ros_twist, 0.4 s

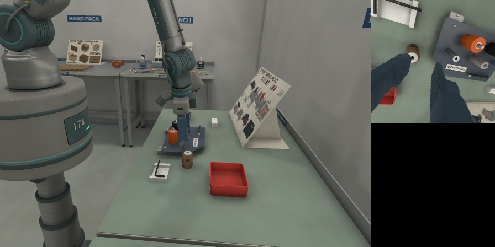R 517 62 974, 7 22 -97, -5 98 22, 39. Base. Camera 615 -716 1324, -12 92 -38, 99 13 1

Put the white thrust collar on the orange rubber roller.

twist: {linear: {x: 0.024, y: -0.045, z: -0.049}, angular: {x: 0.27, y: 0.14, z: 0.04}}
gripper: {position: 0.039}
cmd_vel: {linear: {x: 0.000, y: 0.000}, angular: {z: 0.000}}
